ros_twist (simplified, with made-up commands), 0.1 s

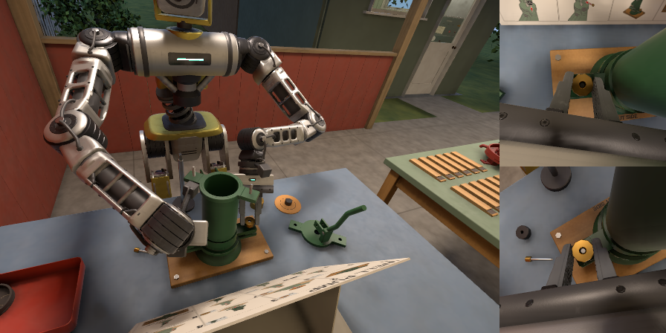R 463 -90 85, -55 19 -82, 32 95 0, 27. L 462 75 86, 55 -16 -82, -29 -96 -1, 27. Base. Camera 846 -137 570, -73 36 -58, 37 92 11

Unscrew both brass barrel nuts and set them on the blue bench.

right_twist: {linear: {x: 0.008, y: 0.001, z: -0.001}, angular: {x: 0.00, y: 0.08, z: 0.01}}
right_gripper: {position: 0.038}
left_twist: {linear: {x: 0.000, y: 0.000, z: 0.000}, angular: {x: 0.00, y: 0.00, z: 0.00}}
left_gripper: {position: 0.038}
cmd_vel: {linear: {x: 0.000, y: 0.000}, angular: {z: 0.00}}
